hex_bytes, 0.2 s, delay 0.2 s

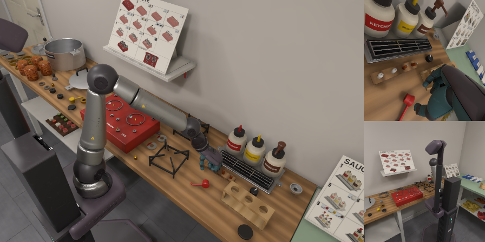R 157 836 670, -9 99 -8, 99 8 -12, 25, tips 15 19 125, 15 74 125, 7 44 75, -10 40 66, -21 39 60. Base. Camera 942, 3 65 76, 100 -5 0

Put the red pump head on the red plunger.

7958058A57E79907DEBD9800800800800800800800800800800800800800800800800800800
